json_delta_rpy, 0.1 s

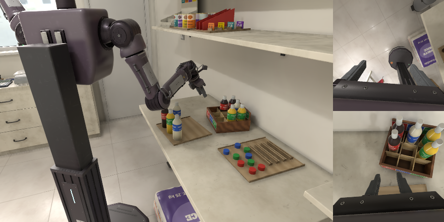R 522 -482 190, 32 -38 -87, -76 -65 0, 40. L 432 299 507, 0 0 -100, 0 -100 0, 110. Base. Camera -700 -607 647, 87 26 -42, 27 -96 -4

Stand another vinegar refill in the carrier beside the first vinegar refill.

{"right": {"position": {"x": -10.5, "y": 20.6, "z": 0.3}, "rotation": {"roll": -0.1, "pitch": -0.1, "yaw": 0.6}}}
